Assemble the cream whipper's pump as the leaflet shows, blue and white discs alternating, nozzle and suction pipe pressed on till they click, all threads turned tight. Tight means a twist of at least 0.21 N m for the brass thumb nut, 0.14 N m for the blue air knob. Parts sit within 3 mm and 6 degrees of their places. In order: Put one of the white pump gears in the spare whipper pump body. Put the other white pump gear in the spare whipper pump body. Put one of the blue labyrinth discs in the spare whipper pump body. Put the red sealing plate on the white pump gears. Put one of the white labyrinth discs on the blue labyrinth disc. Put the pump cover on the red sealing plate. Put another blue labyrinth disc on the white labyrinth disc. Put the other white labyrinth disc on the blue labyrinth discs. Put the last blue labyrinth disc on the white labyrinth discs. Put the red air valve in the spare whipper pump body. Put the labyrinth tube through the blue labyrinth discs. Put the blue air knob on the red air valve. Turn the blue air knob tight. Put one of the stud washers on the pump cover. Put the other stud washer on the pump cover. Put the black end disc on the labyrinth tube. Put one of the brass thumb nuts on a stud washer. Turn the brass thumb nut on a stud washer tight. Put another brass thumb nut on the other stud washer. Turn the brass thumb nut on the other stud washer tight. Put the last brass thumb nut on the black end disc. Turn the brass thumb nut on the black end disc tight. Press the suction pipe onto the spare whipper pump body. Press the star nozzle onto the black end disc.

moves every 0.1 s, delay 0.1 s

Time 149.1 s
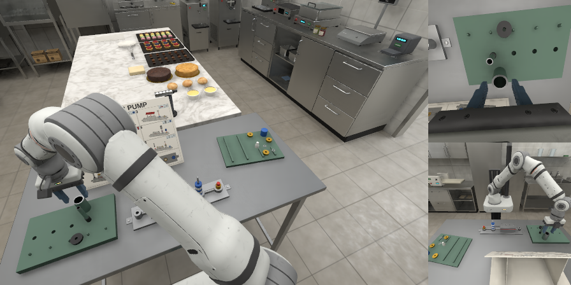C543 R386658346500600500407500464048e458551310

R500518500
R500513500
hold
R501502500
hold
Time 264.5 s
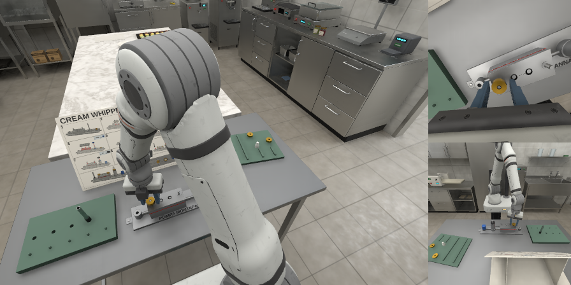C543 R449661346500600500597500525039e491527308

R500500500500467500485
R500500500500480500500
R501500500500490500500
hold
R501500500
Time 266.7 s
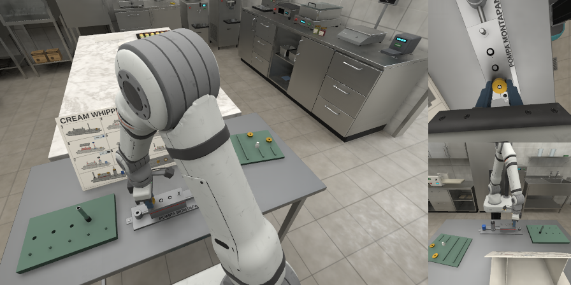C543 R449661346500600500498500400027e491528308

R502500500500558500500
R502500499500557500500
R502500499499557500500
R502500499499558500500
R502500499499558500500
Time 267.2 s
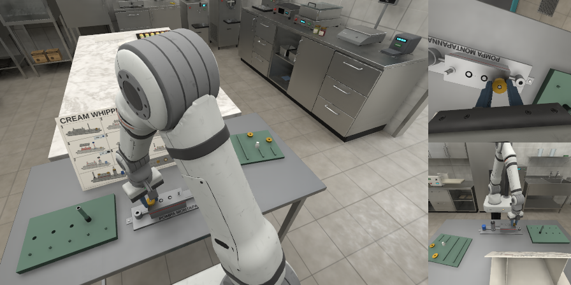C543 R449661346500600500414500449027e491528308

R502500499500558500500
R502500499500557500500
R501500499499557500500
R501500499500558501500
R501500499500558501500
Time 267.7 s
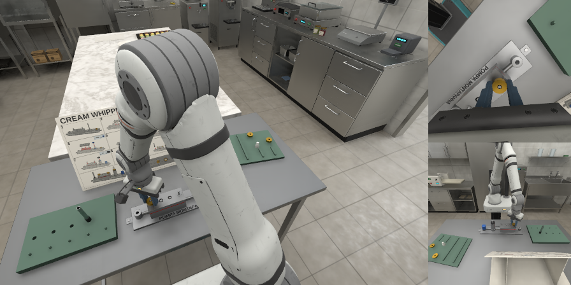C543 R449661346500600500412500548027e491528308

R501500499500557500500
R501500499500557500500
R501500499500557500500
R500500499500557500500
R500500499500555501500
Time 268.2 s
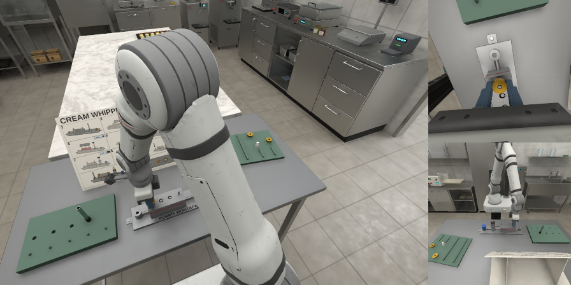C543 R449661346500600500495500600027e491528308

R500500500500546501500
R500500500500534500512
R500500500500520500500
hold
R500499500500490500500
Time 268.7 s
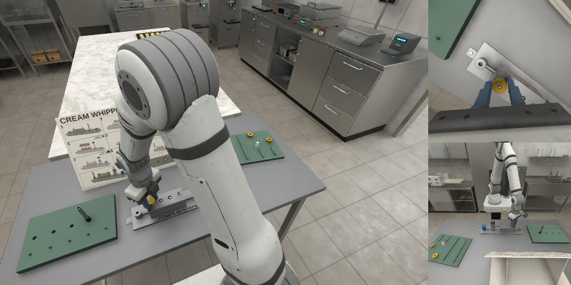C543 R449661346500600500546500589039e491528308

R500499500500473500500
R500500500500458500500
R500500500500449500500
R500500500500444500500
R500500500500443500500
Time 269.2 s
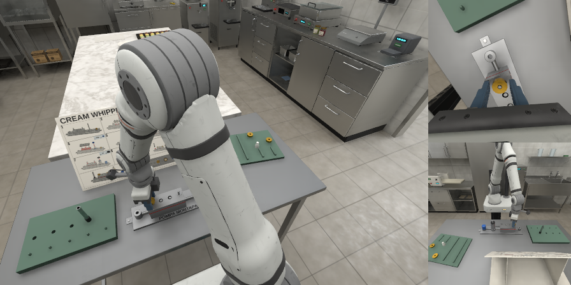C543 R449661346500600500474500597039e491528308

R501500500500443500500
R500500500500443500500
R500499500500443500500
R500499500500443500500
R500500500500443500500
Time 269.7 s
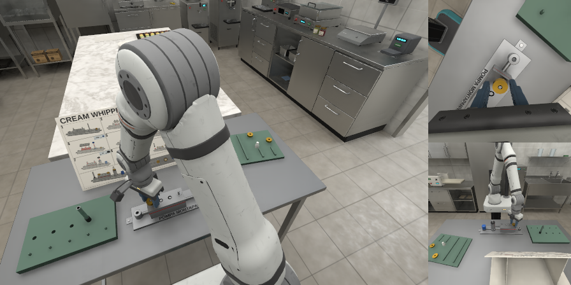C543 R449661346500600500404500528039e491528308

R500500500500443500500
R500500500500443500500
R500500500500443500500
R500500500501443500500
R500500500501443500500
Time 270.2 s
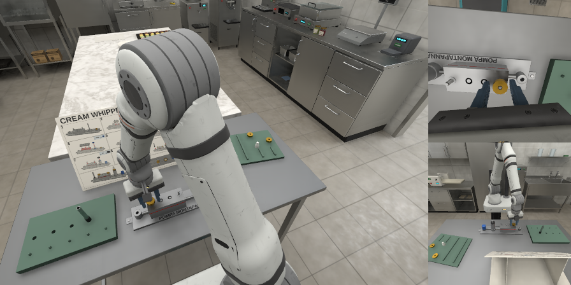C543 R449661346500600500426500433039e491528308

R500499499500443500500
R500499500500443499500
R500500500500443500500
R500500500500444500500
R501500500500444500500
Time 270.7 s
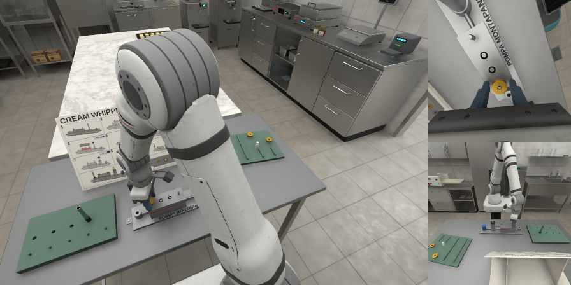C543 R449661346500600500519500402039e491528308

R500500500501443500500
R500500500500443500500
R500500500500443500500
R500500500500443500500
R500500500500443500500
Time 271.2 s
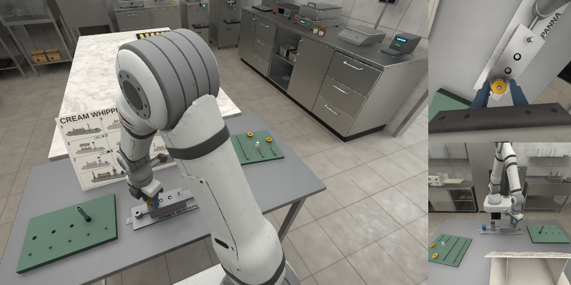C543 R449661346500600500594500465039e491528308

R500499500500443500500
R500499500500445500500
R500500500500455500500
R500500500500466500485
R500500500500480500500
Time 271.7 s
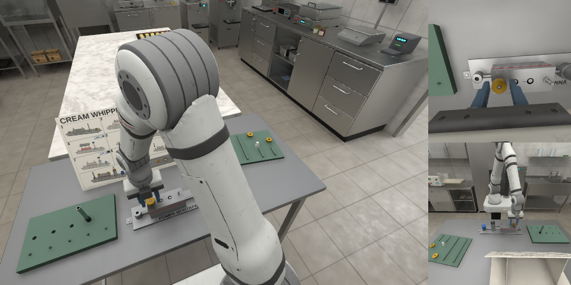C543 R449661346500600500588500548039e491528308

R501500500500491501500
R501500500500497501500
R501500500
hold
R501500500500500500494
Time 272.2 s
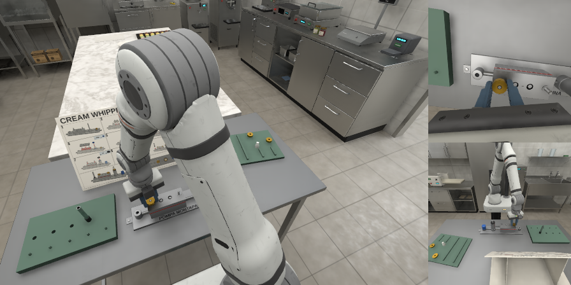C543 R449661346500600500583500556028e491528308

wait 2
R501500500500514500500
R501500500500529500500
R501500500500544500500
R501500500500552500500
R501500500500557500500
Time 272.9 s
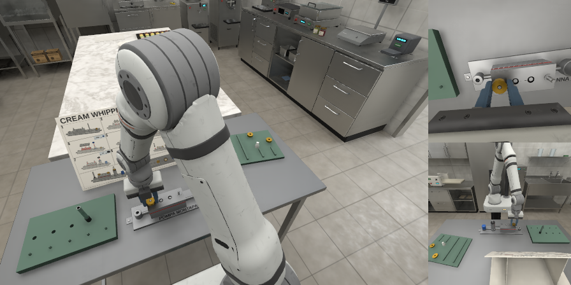C543 R449661346500600500599500514028e491528308

R501500500500558500500
R501500500499558500500
R501500500499558500500
R502500500500558500500
R501500500500558500500
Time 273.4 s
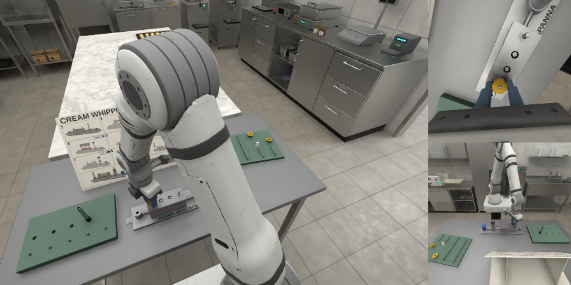C543 R449661346500600500564500423028e491528308

R501500499500558500500
R501500499500557500500
R501500500499557500500
R501500500499557500500
R501500500499557500500
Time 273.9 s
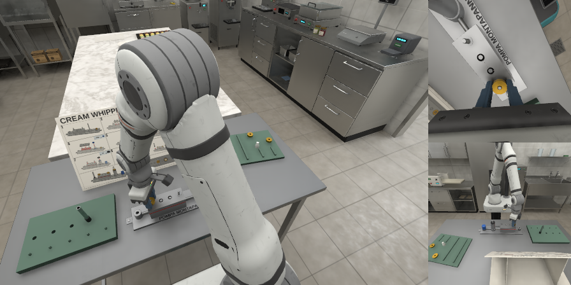C543 R449661346500600500467500406027e491528308

R501500500500557500500
R501500500500557500500
R501500500500557500500
R501500500500557500500
R501500500500557501500
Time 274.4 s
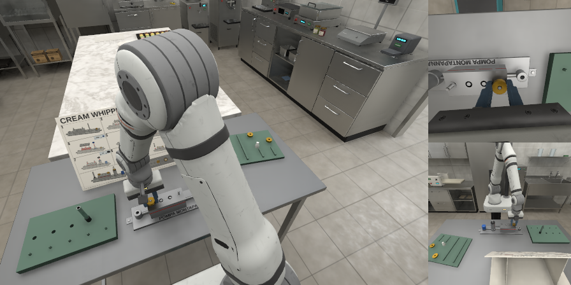C543 R449661346500600500402500478027e491528308

R501500500500557501500
R501500500500557500500
R502500500500557500500
R502500500500557500500
R502500500500557500500
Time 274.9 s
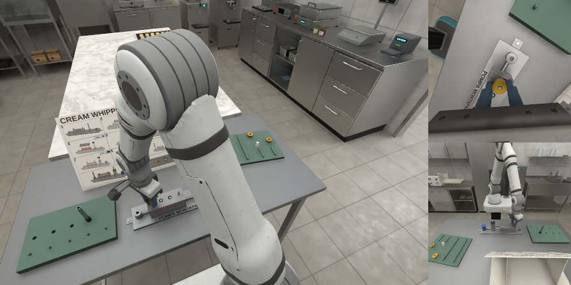C543 R449661346500600500430500572027e491528308

R502500500500558500500
R502500500500558500500
R502500500500555500500
R502500500500545500500
R502500500500534500512
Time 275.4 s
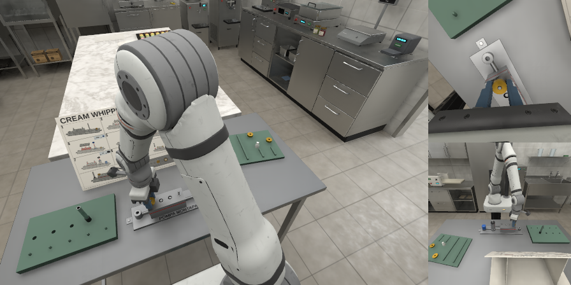C543 R449661346500600500523500597027e491528308

R502500499500520500500
hold
R502499500500490500500
R500499501500473500500
R499500500500458500500
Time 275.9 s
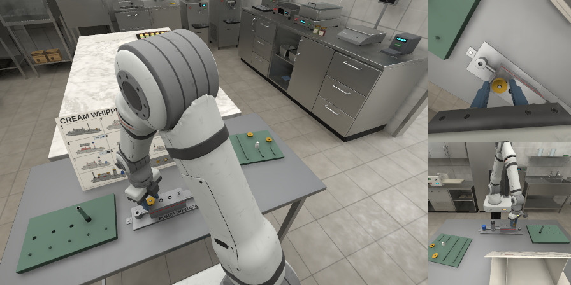C543 R449661346500600500536500593039e491528308

R500500500500449500500
R500500500500444500500
R500500500500443500500
R500500500500443500500
R500500500500443500500
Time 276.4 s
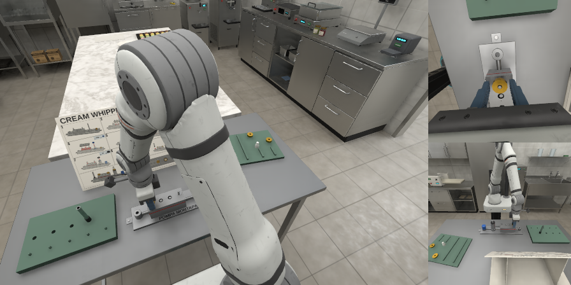C543 R449661346500600500446500584039e491528308

R500499500500443500500
R500499500500443500500
R500500500500443500500
R500500500500443500500
R500500500500443500500
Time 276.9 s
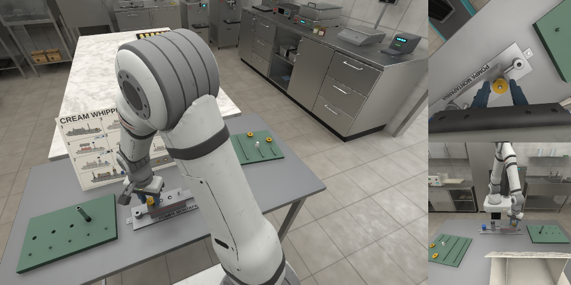C543 R449661346500600500400500498039e491528308

R500500500500443500500
R500500500500444500500
R500500500500444500500
R500500500500443500500
R501500500500443500500
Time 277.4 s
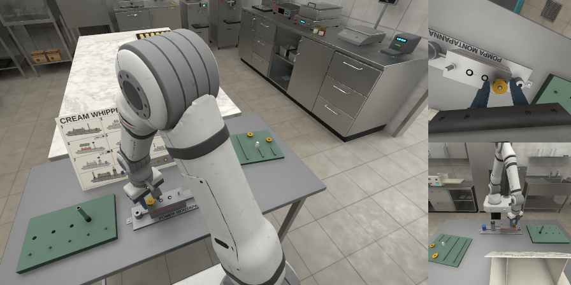C543 R449661346500600500449500414039e491528308

R500499500501443500500
R500499500501443500500
R500500499500443500500
R500500499500443499500
R500500500500443500500
